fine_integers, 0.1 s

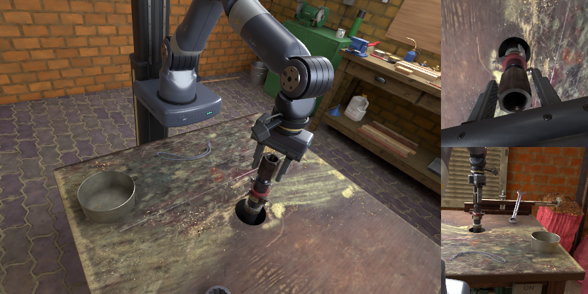R 624 -106 164, 0 0 -100, -95 -31 0, 50. Camera 822 -488 529, -54 57 -62, 62 77 16
62355,-10632,16383,25442,-18365,-29,5040

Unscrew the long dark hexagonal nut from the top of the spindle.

62247,-10579,16306,20347,-23951,-156,5040
